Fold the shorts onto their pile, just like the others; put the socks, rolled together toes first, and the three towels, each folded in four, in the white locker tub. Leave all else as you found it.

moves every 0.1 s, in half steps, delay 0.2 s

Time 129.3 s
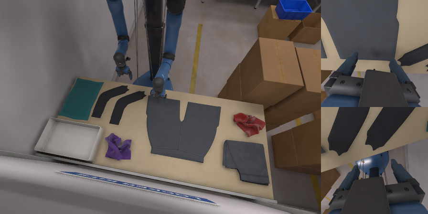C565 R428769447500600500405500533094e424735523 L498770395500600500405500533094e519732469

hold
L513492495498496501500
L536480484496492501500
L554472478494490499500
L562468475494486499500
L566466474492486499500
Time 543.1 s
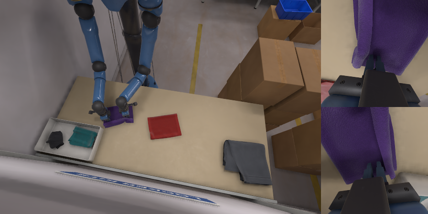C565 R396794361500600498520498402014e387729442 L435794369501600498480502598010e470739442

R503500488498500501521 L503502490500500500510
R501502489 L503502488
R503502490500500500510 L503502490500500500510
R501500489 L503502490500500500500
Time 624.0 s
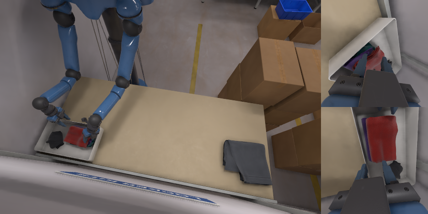C565 R337755341514598484481487403045e343728423 L373771314455582465436442449043e435727407

L503504508500476497500
L502504506500478497504
L501502504502480499500
L500502503502482499500
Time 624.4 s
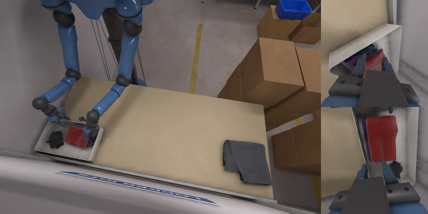C565 R337755341514598484481486403045e343728423 L374772316464583457447444436047e434730411

L500502503502490499500
hold
L502498499
hold
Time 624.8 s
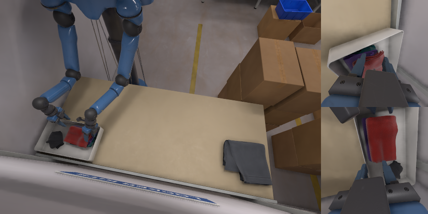C565 R337755341514598484481486403045e343728423 L374773317470584454454446429051e433730412

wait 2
L499504498500500500504
L498508497500500500509
L496508495
L495508494500500500514
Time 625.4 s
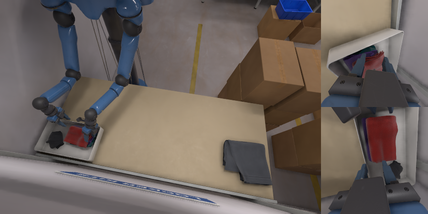C565 R337755341514598484481486403045e343728423 L374773317471584455454446429051e433730412

L495510494
L495510494500500500503
L493510495
L492510493498500501503
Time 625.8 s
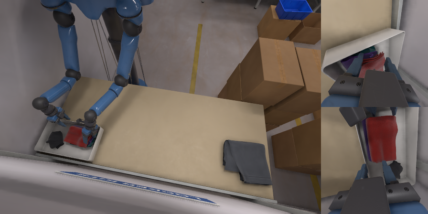C565 R337755341514598484481486403045e343728423 L373775315471584455454446429068e432729410

L492510493
L492508493
L488504491
L485502491
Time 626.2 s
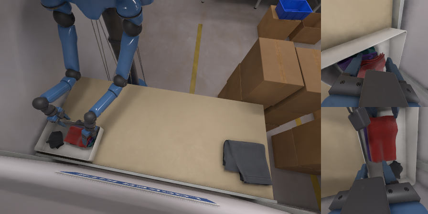C565 R337755341514598484481486403045e343728423 L372778314470584454455445430071e431727409

L486498488
L490498487
L492498486
L493498485
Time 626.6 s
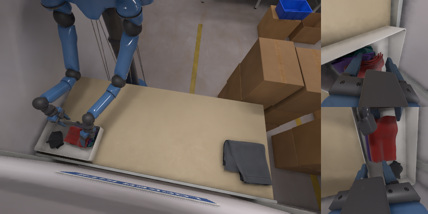C565 R337755341514598484481486403045e343728423 L369778311470584454455445430071e429724406

L494496482
L495496481
L498498481
L499498483
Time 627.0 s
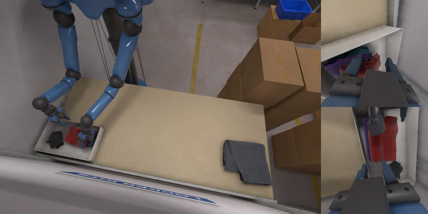C565 R337755341514598484481486403045e343728423 L367778307470584454455445430071e427720403

L500498480
L502498480
L504496482
L505496483
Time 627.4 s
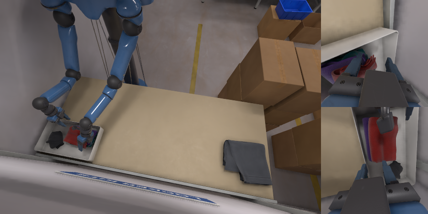C565 R337755341514598484481486403045e343728423 L367778303470584454455445430071e425715398

L506494488
L507492492500500500497
L506486498
L507482502500500500495
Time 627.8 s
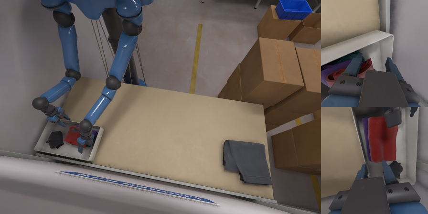C565 R337755341514598484481487403045e343728423 L368777300470584454455445430071e424712395

L507482502
L504482502
L504486505
L502486506500500500497
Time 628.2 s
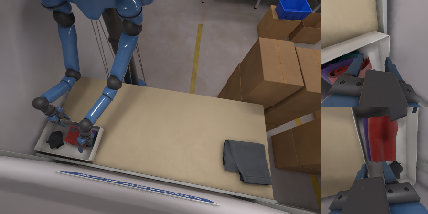C565 R337755341514598484481486403045e343728423 L369773300470584454455445430066e426713396

L502486506
L503486508
L503488508
L502488506
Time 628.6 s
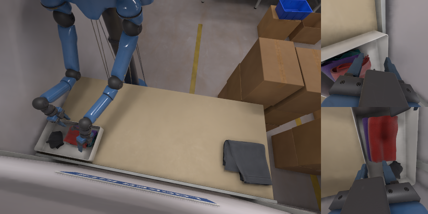C565 R337755341514598484481487403045e343728423 L370770301470584454455445430063e426715397

L502490506
L502492506500500500497
L502496506
hold
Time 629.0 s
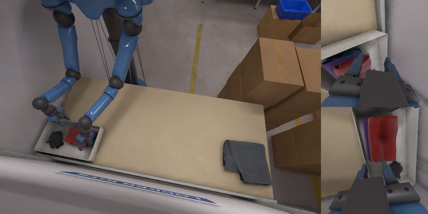C565 R337755341514598484481487403045e343728423 L371768302470584454455445430063e427717399

L500498500
hold
hold
hold
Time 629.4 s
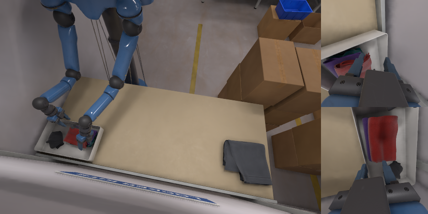C565 R337755341514598484481486403045e343728423 L371767303470584454455445430060e428718399

L504486512502500499500
L507474525505500496500
L510468533505500496500
L512468539506500495500
L513470546508500494500
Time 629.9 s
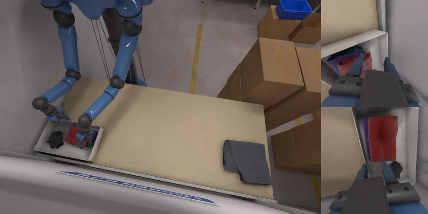C565 R337755341514598484481487403045e343728423 L372764305471585456454447429060e428719401

L513474549509500495500
L514478550509500495500
L515482549508500494500
L513486546508500494500
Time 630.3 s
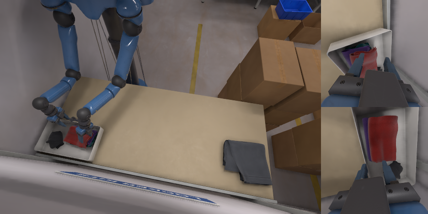C565 R337755341514598484481487403045e343728423 L374758315474588460452452426060e429724405

L511492540508500497500
L506496523
L502500509502500499500
hold
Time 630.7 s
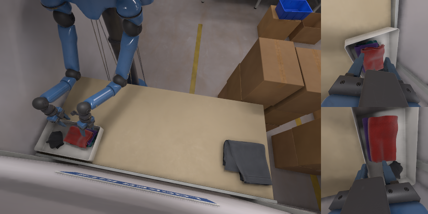C565 R337755341514598484481487403045e343728423 L377755325477591465451458424060e431727410

hold
hold
R501494514494500499508 L512492516500498500506
R501490530488500501517 L524486534498496501512
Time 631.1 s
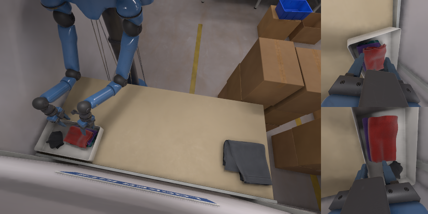C565 R337755341514598484481487403045e343728423 L378755326478591466451459423060e431728410

R501488540487500503500 L532486544498496501500
R503486543487500503525 L535486548498496501510
R503488543487500503500 L540486548496494501500
R502490544488500501506 L541490546496494501505
